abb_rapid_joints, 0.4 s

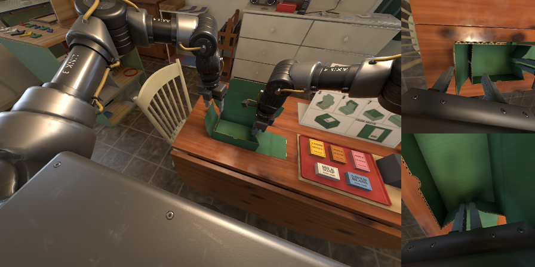R joints 103 6 -121 85 -62 15 81, 556 -84 810, 0 0 -100, 100 -3 0, 9. L joints 105 22 -104 96 -70 11 152, 561 123 896, 9 -16 -98, -24 -96 13, 62. Torso joints 633. Base. Head 20 55. Camera 115 25 1319, 55 20 -81, 34 -94 0
T_ROB_R: MoveAbsJ [103.2,5.6,-120.8,85.2,-61.7,15.5,81.4], vmax, fine, tool0;
T_ROB_R: g_MoveTo 8.8;
T_ROB_L: MoveAbsJ [105.2,21.7,-104.4,96.0,-69.7,10.7,152.5], vmax, fine, tool0;
T_ROB_L: g_MoveTo 62.0;
Set_torso [632.9];
Set_base [0.0,0.0,0.0];
Set_head [20.1,54.5];

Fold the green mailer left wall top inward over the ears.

T_ROB_R: MoveAbsJ [102.1,5.5,-121.4,84.5,-61.0,15.1,80.9], vmax, fine, tool0;
T_ROB_R: g_MoveTo 9.4;
T_ROB_L: MoveAbsJ [108.2,33.5,-108.9,104.8,-63.0,2.1,123.3], vmax, fine, tool0;
T_ROB_L: g_MoveTo 81.0;
Set_torso [631.2];
